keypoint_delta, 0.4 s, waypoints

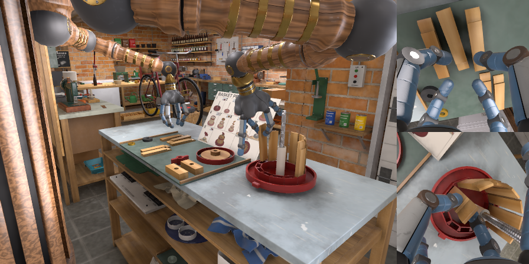R 235 264 950, 38 88 29, 60 0 -80, 8, tips 0 -14 178, 119 0 176, 0 14 178, -127 0 173. L -131 328 1364, 8 100 -4, 94 -9 -33, 55, tips 0 38 179, 38 0 179, 0 -37 179, -37 0 179. Base. Camera 439, 0 27 96, 100 2 0

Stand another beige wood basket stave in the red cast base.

R499499500505500494495500508t500512494i500500500m500483490r497500498 L481544549490506523474494497t500500500i500500500m500500500r500500500 B500500500
